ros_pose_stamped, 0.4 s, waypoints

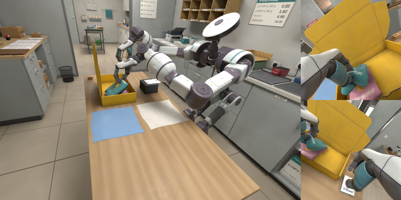R 779 -330 178, 1 0 -100, 100 1 1, 31, tips 22 32 153, 30 84 155, 6 84 155. L 874 -54 126, 19 0 -98, -98 -1 -19, 0, tips 20 -51 151, 30 -70 155, 6 -68 153. Base. Camera 1065 842 525, -37 -77 -52, -92 39 7
right_pose: {position: {x: 0.7788, y: -0.3296, z: 0.1776}, orientation: {x: 0.705, y: 0.709, z: 0.004, w: 0.002}}
right_gripper: {position: 0.0311}
right_thumb: {thumb_x: 0.0215, thumb_y: 0.0324, thumb_z: 0.1534}
right_index: {index_x: 0.0299, index_y: 0.0838, index_z: 0.1546}
right_middle: {middle_x: 0.0060, middle_y: 0.0840, middle_z: 0.1546}
left_pose: {position: {x: 0.8739, y: -0.0545, z: 0.1258}, orientation: {x: -0.706, y: 0.701, z: -0.068, w: 0.069}}
left_gripper: {position: 0.0000}
left_thumb: {thumb_x: 0.0203, thumb_y: -0.0507, thumb_z: 0.1512}
left_index: {index_x: 0.0305, index_y: -0.0701, index_z: 0.1546}
left_middle: {middle_x: 0.0059, middle_y: -0.0684, middle_z: 0.1535}
base: {forward: 0.0000, left: 0.0000, turn_left: 0.000}

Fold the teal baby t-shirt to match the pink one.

right_pose: {position: {x: 0.7786, y: -0.3293, z: 0.1775}, orientation: {x: 0.705, y: 0.709, z: 0.004, w: 0.002}}
right_gripper: {position: 0.0314}
right_thumb: {thumb_x: 0.0218, thumb_y: 0.0327, thumb_z: 0.1534}
right_index: {index_x: 0.0299, index_y: 0.0840, index_z: 0.1546}
right_middle: {middle_x: 0.0060, middle_y: 0.0842, middle_z: 0.1546}
left_pose: {position: {x: 0.8994, y: -0.0548, z: 0.1720}, orientation: {x: -0.704, y: 0.699, z: -0.090, w: 0.091}}
left_thumb: {thumb_x: 0.0241, thumb_y: -0.0688, thumb_z: 0.1442}
left_index: {index_x: 0.0293, index_y: -0.0548, index_z: 0.1485}
left_middle: {middle_x: 0.0059, middle_y: -0.0624, middle_z: 0.1515}
base: {forward: 0.0000, left: 0.0001, turn_left: 0.000}
